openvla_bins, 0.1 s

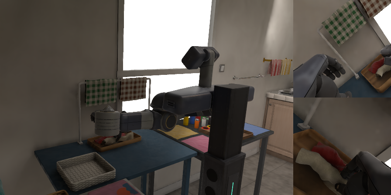R -224 302 1691, -25 87 42, -63 -48 61, 0, tips 15 33 124, 19 49 125, 4 47 124, -13 47 122, -28 49 109. L -271 158 1377, -26 74 63, 37 67 -64, 42, tips 15 -18 124, 21 -75 125, 4 -76 125, -13 -76 121, -28 -77 110. Base. Camera 706, 4 -98 -22

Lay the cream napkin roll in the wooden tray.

127 130 130 128 128 128 0 128 128 128 128 128 128 128 128 128 128 128 128 128 128 128 128 128 128 128 128 128 111 128 128 128 128 128 128 128 128 128 128 128 128 128 128 128 128 128 128
